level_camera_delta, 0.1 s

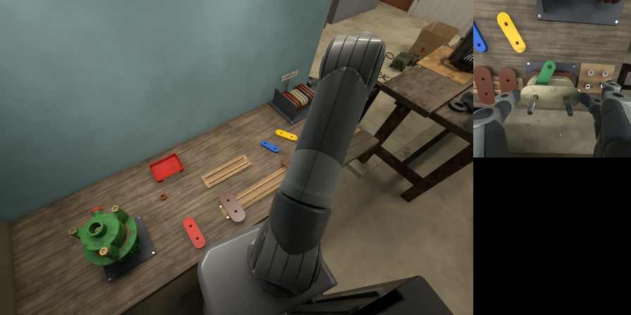R 424 700 691, 1 100 1, 83 -1 55, 109, tips 0 -70 176, 30 102 174, 0 62 178, -30 95 176. Base. Head -23 55. Camera 853, 0 82 57, 100 0 0

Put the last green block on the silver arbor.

R500519500500500500485t500510501i500505497m500484500r500500500 B500500500
